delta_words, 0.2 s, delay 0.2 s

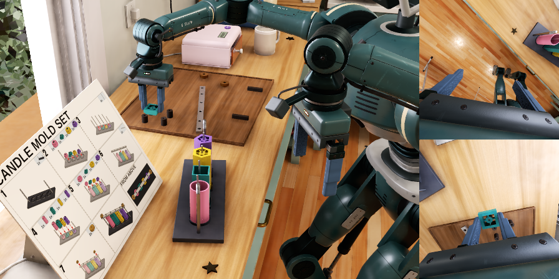R -153 676 1305, 0 100 1, -96 -1 28, 37. L 175 502 747, 0 100 0, -25 0 97, 110. Base. Camera 786, 0 51 86, 100 0 0

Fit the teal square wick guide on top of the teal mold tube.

R right 44 up 27 near 105 ccw 5 close 11 L right 0
